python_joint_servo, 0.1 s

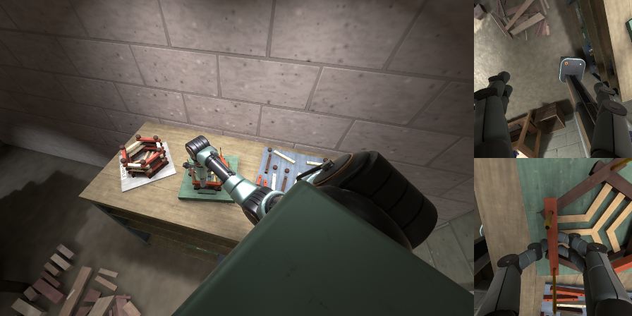R joints 21 6 75 5 -96 47, 532 -279 958, 0 0 -100, 66 -75 0, 9, tips 0 -14 145, 12 13 146, -12 13 146. L joints 6 146 117 -35 74 -75, 380 353 1442, 0 0 -100, 0 -100 0, 126, tips 0 75 145, 12 -74 147, -12 -74 147. Torso joints 926. Base. Head -45 50. Camera 108 -54 1683, 45 -45 -77, -71 -71 0
right.servo_j([0.367, 0.097, 1.313, 0.090, -1.680, 0.826])
right.gripper.move(0.009)
right.move_thumb(0.000, -0.014, 0.145)
right.move_index(0.012, 0.013, 0.146)
right.move_middle(-0.012, 0.013, 0.146)
left.servo_j([0.101, 2.548, 2.036, -0.618, 1.286, -1.306])
left.gripper.move(0.126)
left.move_thumb(0.000, 0.075, 0.145)
left.move_index(0.012, -0.074, 0.147)
left.move_middle(-0.012, -0.074, 0.147)
torso.move(0.926)
base.move(0.000, 0.000, 0.000)
head.move(-0.784, 0.874)

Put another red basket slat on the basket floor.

right.servo_j([0.363, 0.094, 1.290, 0.088, -1.649, 0.824])
right.gripper.move(0.000)
right.move_thumb(0.000, -0.011, 0.144)
right.move_index(0.012, 0.011, 0.145)
right.move_middle(-0.012, 0.011, 0.145)
head.move(-0.782, 0.873)
